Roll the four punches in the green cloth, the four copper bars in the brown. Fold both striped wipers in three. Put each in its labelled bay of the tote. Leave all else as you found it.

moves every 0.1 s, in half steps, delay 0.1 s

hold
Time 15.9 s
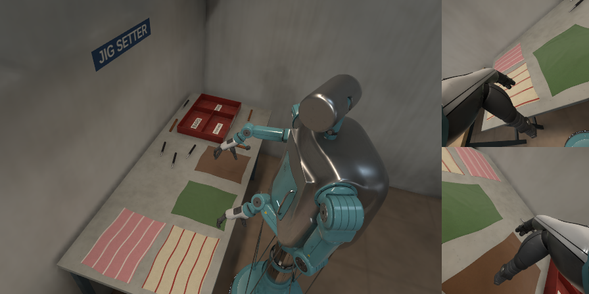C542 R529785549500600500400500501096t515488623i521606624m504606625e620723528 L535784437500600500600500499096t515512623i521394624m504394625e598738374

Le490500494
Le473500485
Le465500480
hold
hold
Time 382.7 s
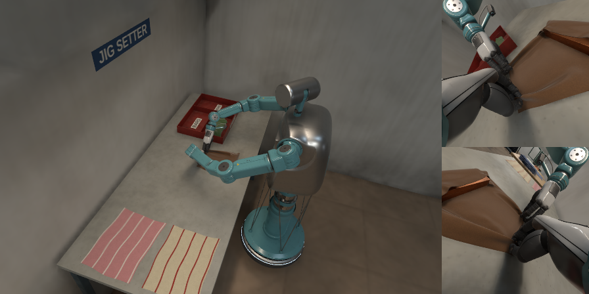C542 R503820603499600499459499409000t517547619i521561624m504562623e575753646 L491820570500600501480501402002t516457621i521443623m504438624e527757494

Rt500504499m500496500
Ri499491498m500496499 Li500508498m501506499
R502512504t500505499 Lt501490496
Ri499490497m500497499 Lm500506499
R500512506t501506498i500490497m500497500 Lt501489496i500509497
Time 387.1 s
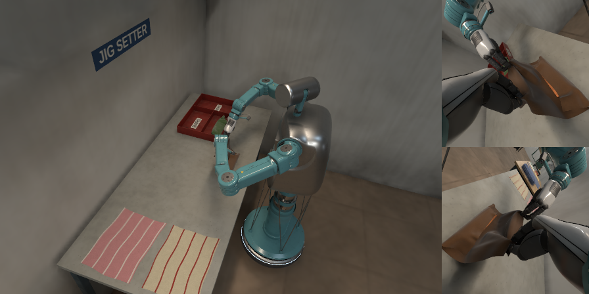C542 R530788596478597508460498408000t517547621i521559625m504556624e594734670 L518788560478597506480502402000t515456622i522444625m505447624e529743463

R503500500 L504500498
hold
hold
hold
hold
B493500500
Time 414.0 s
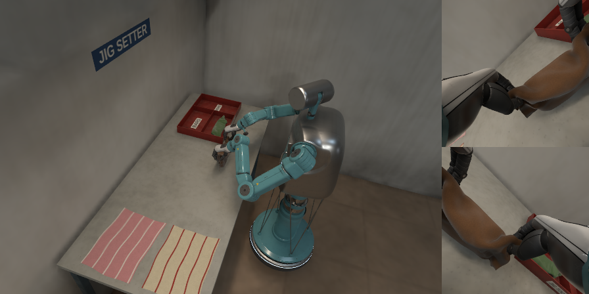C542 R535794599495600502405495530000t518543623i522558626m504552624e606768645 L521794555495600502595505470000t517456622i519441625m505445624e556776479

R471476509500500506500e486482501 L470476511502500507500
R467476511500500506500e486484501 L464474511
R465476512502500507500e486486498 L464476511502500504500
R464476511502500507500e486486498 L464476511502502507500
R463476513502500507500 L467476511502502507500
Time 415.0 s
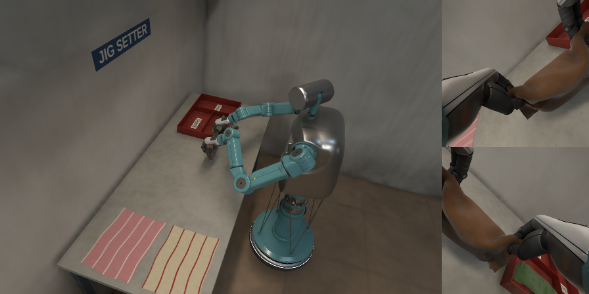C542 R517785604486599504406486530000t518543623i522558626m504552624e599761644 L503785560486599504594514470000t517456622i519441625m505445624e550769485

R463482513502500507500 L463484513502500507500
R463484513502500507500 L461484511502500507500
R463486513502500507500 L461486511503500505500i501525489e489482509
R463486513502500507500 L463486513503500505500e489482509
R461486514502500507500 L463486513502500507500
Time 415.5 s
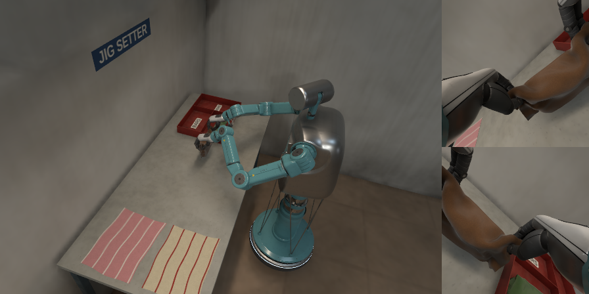C542 R507782608481598506407480530000t518543623i522558626m504552624e595759641 L493782564482598505593519470000t517456622i519441625m505445624e548765489

R461486514 L461488511502500507500t502471484
R461488511500500506500 L460488513503500505500m500508496
R461490511502500507500i497472486 L461488511503500505500
R463490513502500507500e487484491 L464488511503500505500i499525488m500509496
R472490510e488484492 L474492509502500504500
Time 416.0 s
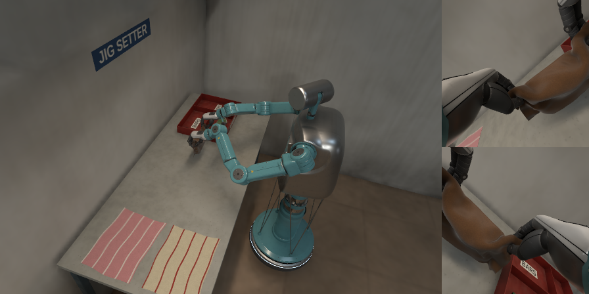C542 R496780611477597507408476530000t518543623i522558626m504552624e591756638 L482779567477597507592524470000t518456622i521441626m505446623e546761493

R483494507500500503500e494492495 L483494507502500504500
R493494502e497498497 L493494502
hold
hold
hold
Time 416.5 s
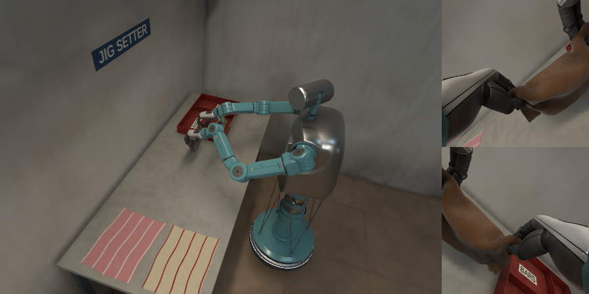C542 R491779613475597508408474529000t518543623i522558626m504552624e589754636 L477779569475597508592526471000t518456622i521441626m505446624e545760496

hold
hold
hold
hold
R503494500
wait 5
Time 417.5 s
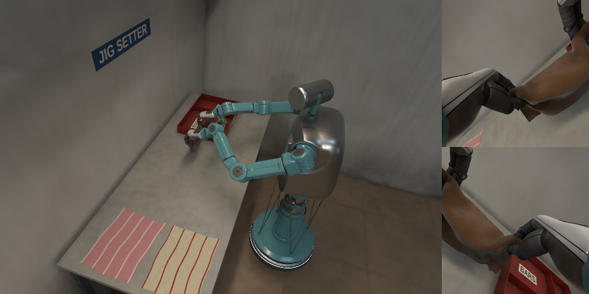C542 R491779613475597508408474529000t518543623i522558626m504552624e589754637 L477779569475596508592526471000t518456622i521441626m505446624e545760495

hold
B501499500
B501498500
L500496500 B501498500
B501498500
B501497500
B501497500
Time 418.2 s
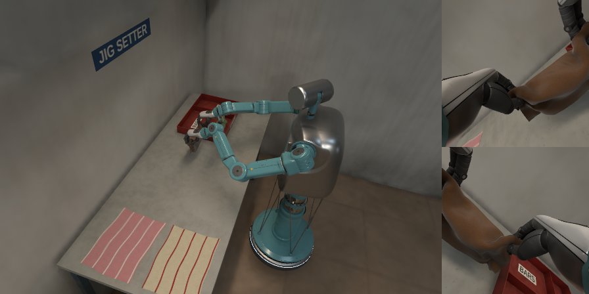C542 R491779614475597508408474529000t518543623i522558626m504552624e589754638 L477779570475596508592526471000t518456622i521441626m505446624e545760496

B501497500
B501497500
B501496500
B501496500
B501495500
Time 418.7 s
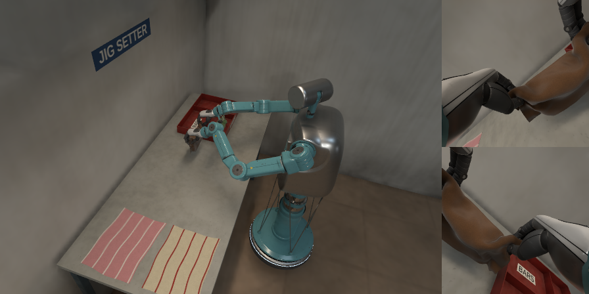C542 R491779616475597508408474529000t518543623i522558626m504552624e589754639 L477779572475596508592526471000t518456622i521441626m505446624e545760498

B502495500
B502495500
B502496500
B502495500
B502495500
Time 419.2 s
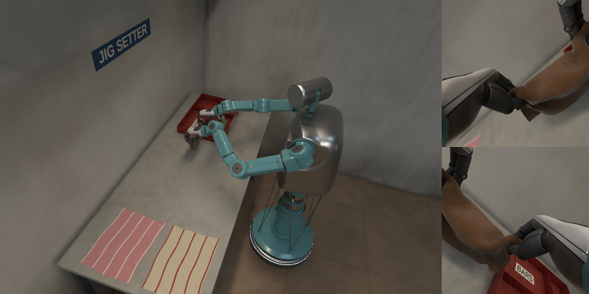C542 R491779618475597508408474529000t518543623i522558626m504552624e589754642 L477779575475596508592526471000t518456622i521441626m505446624e545760501

B501495500
B501495500
B502495500
B502495500
B502495500
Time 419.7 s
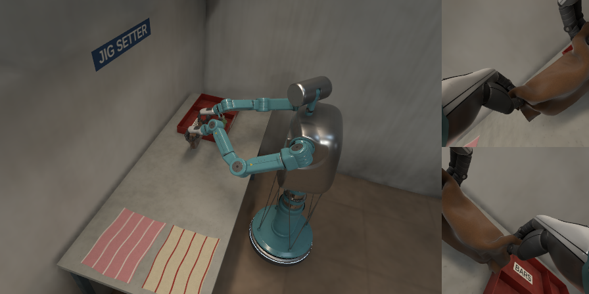C542 R491779621475597508408474529000t518543623i522558626m504552624e589754645 L477779577475596508592526471000t518456622i521441626m505446624e545760504

B502495500
B501495500
B501496500
B501496500
B502496500
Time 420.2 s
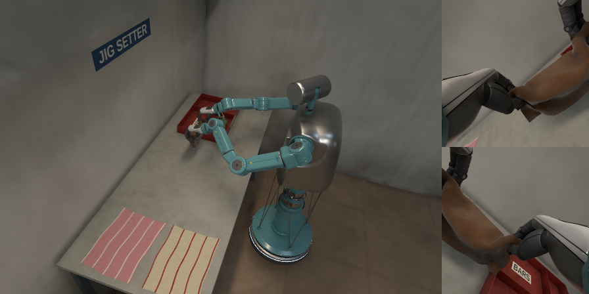C542 R491779624475597508408474529000t518543623i522558626m504552624e589754648 L477779580475596508592526471000t518456622i521441626m505446624e545760507

B502496500
B501497500
B501497500
hold
B501498500
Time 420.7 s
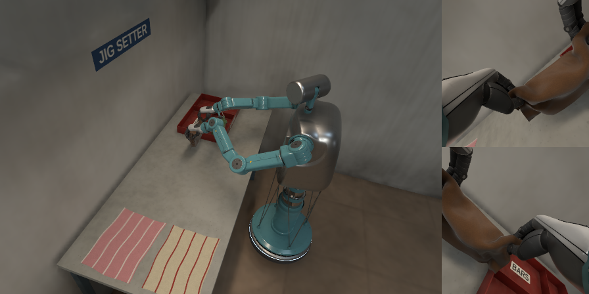C542 R491779626475597508408474529000t518543623i522558626m504552624e589754650 L477779582475596508592526471000t518456622i521441626m505446624e545760509

B501498500
hold
B500499500
hold
hold
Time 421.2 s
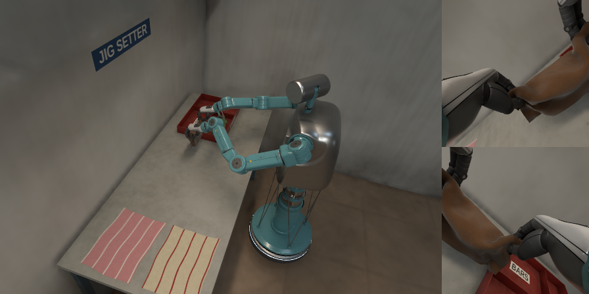C542 R491779627475597508408474529000t518543623i522558626m504552624e589754651 L477779583475596508592526471000t518456622i521441626m505446624e545760510

hold
B500499500
hold
B501498500
hold
B501498500
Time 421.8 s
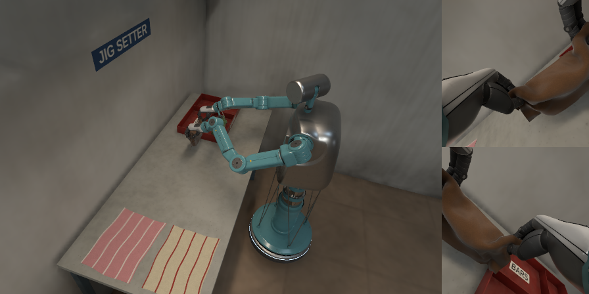C542 R491779627475597508408474529000t518543623i522558626m504552624e589754651 L477779583475596508592526471000t518456622i521441626m505446624e545760510

B501497500
B501497501
B501497500
B501496500
B501496500
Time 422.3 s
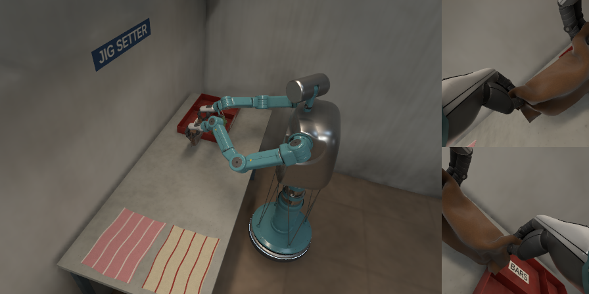C542 R491779629475597508408474529000t518543623i522558626m504552624e589754653 L477779585475596508592526471000t518456622i521441626m505446624e545760512

B501496500
B502496500
B502495500
B502495500
B501495500
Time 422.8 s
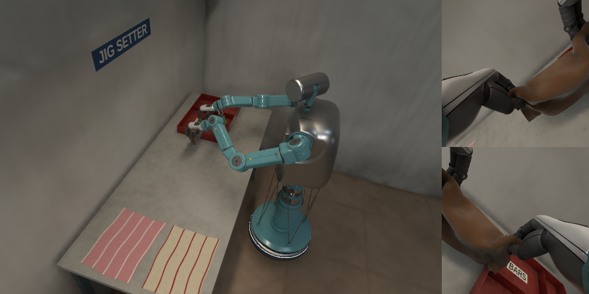C542 R491779631475597508408474529000t518543623i522558626m504552624e589754655 L477779587475596508592526471000t518456622i521441626m505446624e545760514

B501495500
B502495500
B502495500
B502495500
B502495500
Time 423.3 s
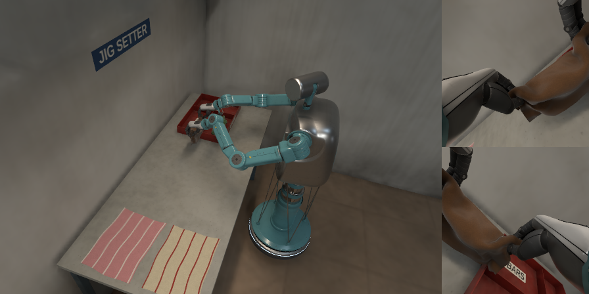C542 R491779634475597508408474529000t518543623i522558626m504552624e589754658 L477779590475596508592526471000t518456622i521441626m505446624e545760517

B502495500
B501495500
B501495500
B502496500
B502496500
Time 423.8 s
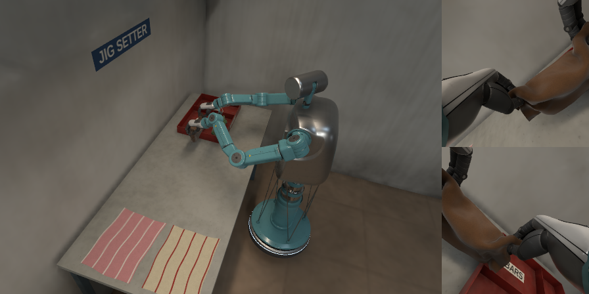C542 R491779637475597508408474529000t518543623i522558626m504552624e589754661 L477779593475596508592526471000t518456622i521441626m505446624e545760520

B501496500
B501496500
B501496500
B501497500
B501497500
